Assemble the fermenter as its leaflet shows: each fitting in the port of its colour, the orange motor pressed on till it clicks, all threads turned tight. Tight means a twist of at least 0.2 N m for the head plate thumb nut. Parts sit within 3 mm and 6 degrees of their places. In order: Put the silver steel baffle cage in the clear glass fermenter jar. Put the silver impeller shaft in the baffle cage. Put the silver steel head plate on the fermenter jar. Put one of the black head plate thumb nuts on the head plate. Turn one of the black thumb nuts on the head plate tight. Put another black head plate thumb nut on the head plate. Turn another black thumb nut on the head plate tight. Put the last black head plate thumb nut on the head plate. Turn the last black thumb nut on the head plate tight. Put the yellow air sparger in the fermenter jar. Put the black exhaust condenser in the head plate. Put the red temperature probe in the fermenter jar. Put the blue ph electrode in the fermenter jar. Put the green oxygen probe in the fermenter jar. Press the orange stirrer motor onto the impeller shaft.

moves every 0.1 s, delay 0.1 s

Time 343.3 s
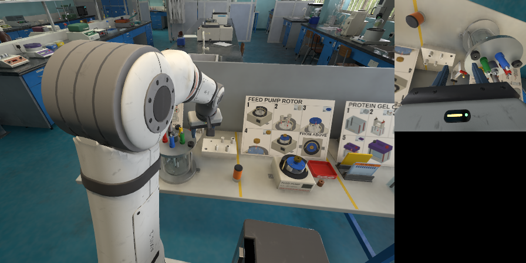C537 R510618390495594534401500485056e482522292 E420537

R547535491500526499500
R547534491499526499500
R547534491499526500500
R546534491500525500500
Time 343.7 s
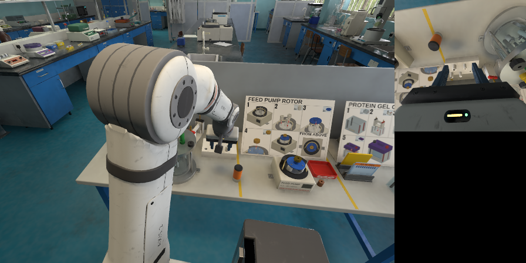C537 R530632387508594533403500523056e489525298 E420537

R542531492500523499500
R536526493500520499500
R528521495500516499500
R520516496500512499500
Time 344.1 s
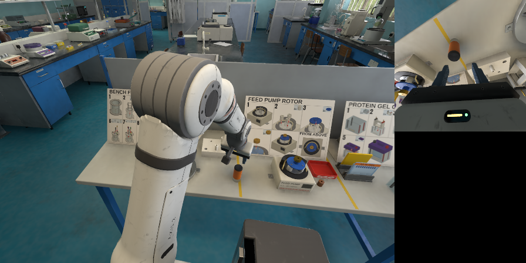C537 R545643383518594529413501550056e496528305 E420537

R512511498500507500500
R505507499
R502504499
hold
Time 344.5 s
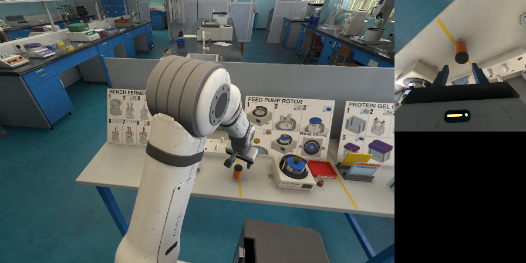C537 R548647383519594528417501555056e498530308 E420537

R500501500
hold
hold
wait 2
R496505499
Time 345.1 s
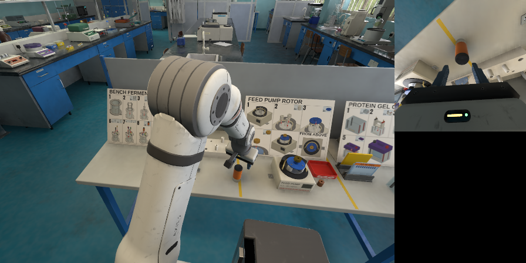C537 R548647383519594528417501555056e499530308 E420537

R494512499499501499492
R494518499
R497519500
R499517499
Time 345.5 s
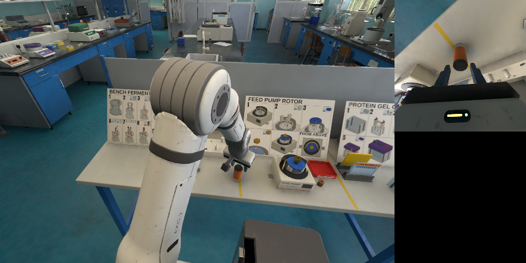C537 R546654382520594527417502556048e500532311 E420537

R500513500
R500509500
R500505500
R500503500
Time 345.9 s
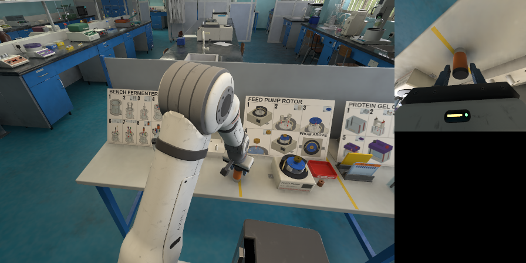C537 R546658382520594527417502556048e501533313 E420537

hold
hold
hold
R500500500500500500477
hold
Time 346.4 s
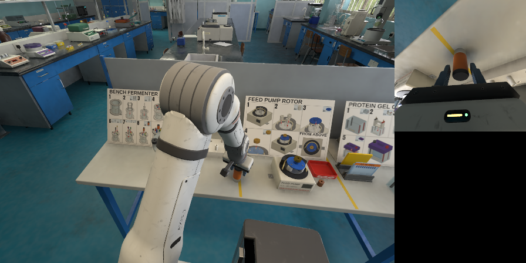C537 R546658382520594527417502556048e501534313 E420537

hold
hold
hold
hold
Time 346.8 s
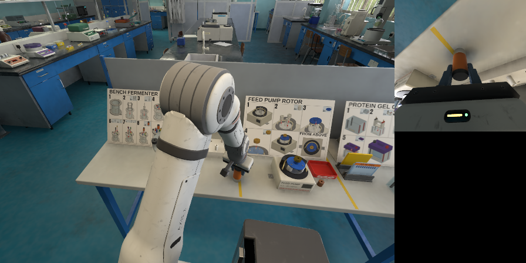C537 R546658383520594527417502556035e501534314 E420537

R499498500
R499491500
R497481500500499500500
R490468502501498500500
R481460504500496500500
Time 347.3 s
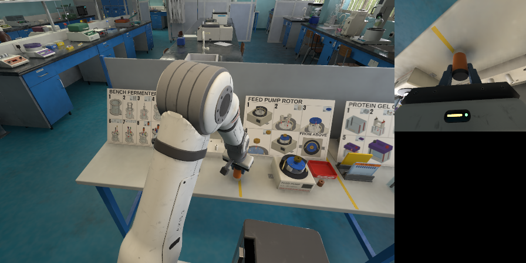C537 R545653382520594527417502555035e498531309 E420537

R472458507500493500500
R466460508500492500500
R463461509500491500500
R462461509500491500500
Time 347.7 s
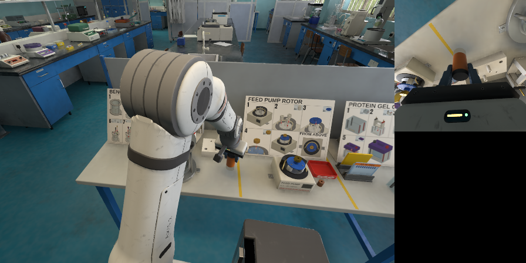C537 R533637385518594529412502547035e488525300 E420537

R462461509500491501500
R462461509500491501500
R461461509500491500500
R461461510501491500500
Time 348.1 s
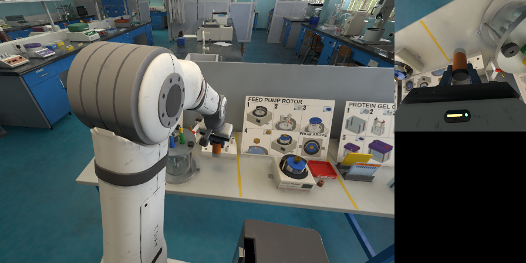C537 R518621389514594531406502535035e481522292 E420537

R462461510500491501500
R463462509500491501500
R465465508500492500500
R468470507500493500500
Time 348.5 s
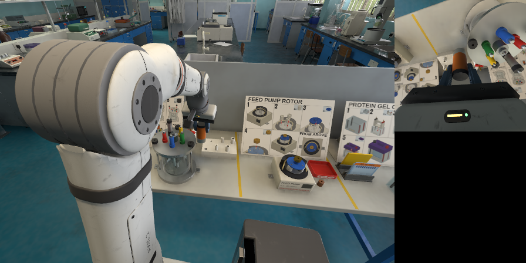C537 R502605393509594532403502523035e477521286 E420537

R473479506500494500500
R476488506500494501500
R477494506500494501500
R475498506501494500500
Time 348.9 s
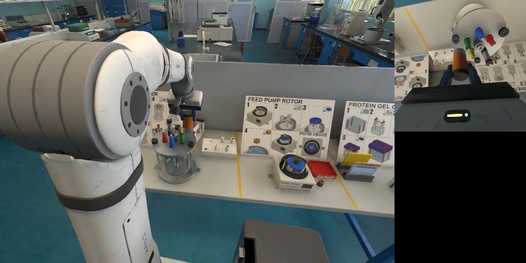C537 R491597395506594533401502515035e476520286 E420537

R472500507501494500500
R472500506500494500500
R478503505500495500500
R487506503500496500500
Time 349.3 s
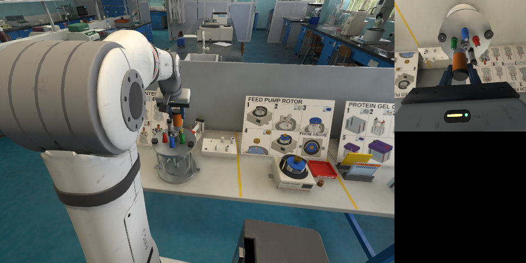C537 R480597398504594534400502506035e474521287 E420537

R494505501
R498503500
hold
R500501500
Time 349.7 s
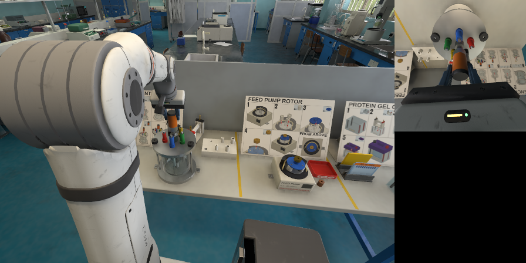C537 R477600399503594534400502503035e474521288 E420537

hold
hold
hold
R500503500
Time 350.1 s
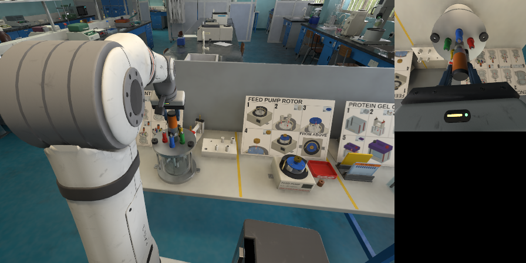C537 R477600399503594534400502504035e474521288 E420537

R500507501
R500510501500500501500
R500509500
R500509500
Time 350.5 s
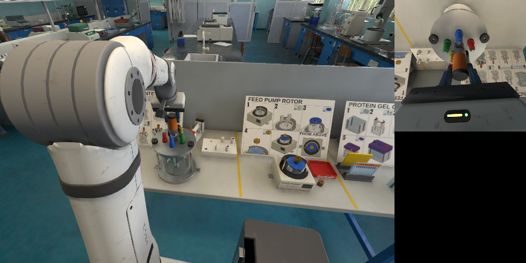C537 R477604399502594534400501503035e474521290 E420537

R500508500
R500508500
R500506499
R500507500
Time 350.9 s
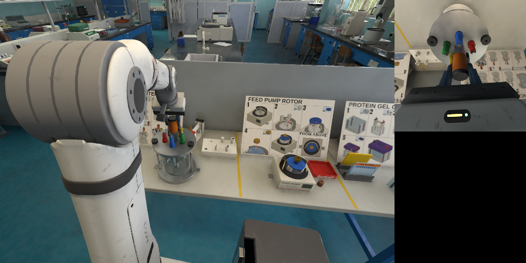C537 R477606399502594535400501503035e474521291 E420537

R500509500
hold
R500510500
hold
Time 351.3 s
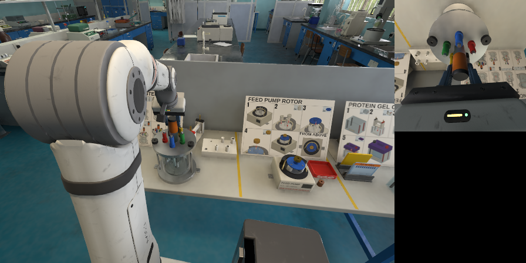C537 R477606400502594535400501503035e474521291 E420537

hold
R501505500
R501501500
R501499500
R500498500
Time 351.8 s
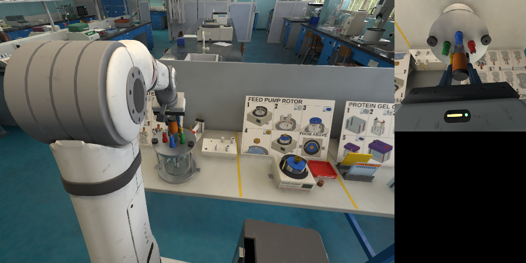C537 R477606399502594535400501503035e474521290 E420537

R500497500
hold
hold
R500499500500500500500
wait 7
R500500500500500500510
R500500500500500500509
